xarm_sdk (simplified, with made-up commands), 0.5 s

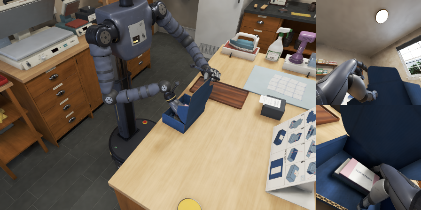R 481 -64 896, 4 0 -100, 100 0 4, 95, tips 15 -9 124, 21 102 125, 4 101 126, -12 102 122, -28 100 105. L 557 72 1108, 40 -89 -22, -42 3 -91, 41, tips 15 -8 124, 15 -86 125, 6 -43 75, -10 -40 66, -21 -39 59. Base. Camera 932 -814 1799, -47 57 -68, 78 63 -1
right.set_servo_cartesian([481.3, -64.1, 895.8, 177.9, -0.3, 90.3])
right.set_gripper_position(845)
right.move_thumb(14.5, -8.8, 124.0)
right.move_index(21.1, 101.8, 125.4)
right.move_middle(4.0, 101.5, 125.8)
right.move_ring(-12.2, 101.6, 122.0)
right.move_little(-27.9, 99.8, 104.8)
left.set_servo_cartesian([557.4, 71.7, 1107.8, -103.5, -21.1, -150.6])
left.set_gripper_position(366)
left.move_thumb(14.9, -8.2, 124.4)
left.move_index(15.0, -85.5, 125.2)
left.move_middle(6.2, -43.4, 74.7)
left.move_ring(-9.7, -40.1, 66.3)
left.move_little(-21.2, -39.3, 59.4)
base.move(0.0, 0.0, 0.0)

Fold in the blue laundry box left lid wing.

right.set_servo_cartesian([480.1, -64.7, 883.7, 178.8, -0.2, 90.3])
right.set_gripper_position(708)
right.move_thumb(18.1, -3.0, 125.9)
right.move_middle(4.6, 103.3, 126.7)
right.move_little(-27.5, 100.7, 104.7)
left.set_servo_cartesian([548.5, 68.8, 1104.3, -103.0, 10.1, -157.5])
left.move_thumb(14.8, -8.2, 124.4)
left.move_index(14.9, -85.4, 125.2)
left.move_middle(6.2, -43.7, 75.0)
left.move_ring(-10.6, -40.2, 65.9)
left.move_little(-20.7, -39.5, 60.1)
base.move(0.1, 0.0, 0.0)
